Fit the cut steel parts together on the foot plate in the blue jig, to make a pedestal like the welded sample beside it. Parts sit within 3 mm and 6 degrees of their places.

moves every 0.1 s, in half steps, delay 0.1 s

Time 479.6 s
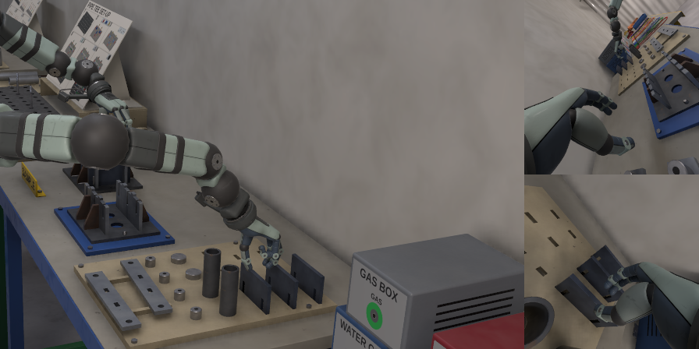C520 R508678619500600500589500546027t512520604i520559605m505559605r492534556e440601563 L417657757526594477431535563049t513492604i520430605m505429606r492466555e333588759

R497518499t500504500i500496500m500496500
R497526499i500496500m500496500
R497528499t500504500i500496500m500496500
R497524499i500496500m500496500
R497518499t500503500i500495500m500496500
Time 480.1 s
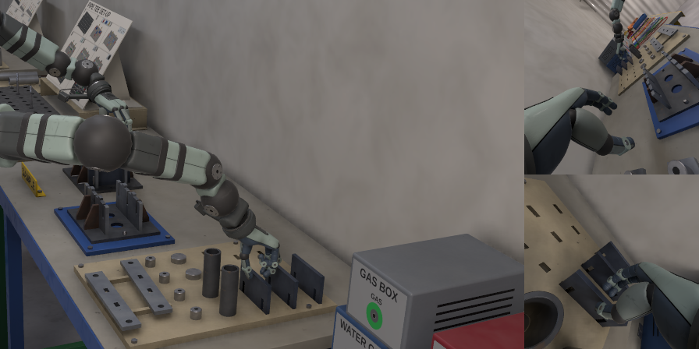C520 R508683619500600500589500546019t513524604i520555605m505555605r492534556e441602564 L418657757526594477431535563049t513492604i520430605m505429606r492466555e333588759

Rt500503500i500495500m500496500
Rt500503500i500495500m500496500
Rt500504500i500495500m500496500
Rt500498500i500495500m500495500
R497498499i500495500m500495500
